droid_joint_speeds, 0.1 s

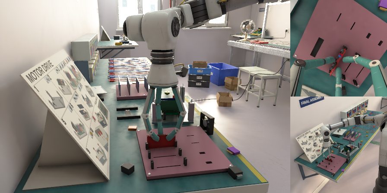R joints 71 36 -82 82 -104 82 143, 566 -117 53, 1 5 -100, 13 99 5, 24, tips 0 -18 200, 16 10 200, -16 9 199. Torso joints 422. Base. Camera 762 423 361, -25 -91 -32, -96 27 -1

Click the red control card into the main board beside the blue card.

[0.00, 0.00, 0.00, 0.00, 0.00, 0.00, 0.00, 0.86, 0.000, 0.000, 0.000, 0.000, 0.000, 0.000, 0.000, 0.000, 0.000, 0.000, 0.000, 0.000, 0.00]
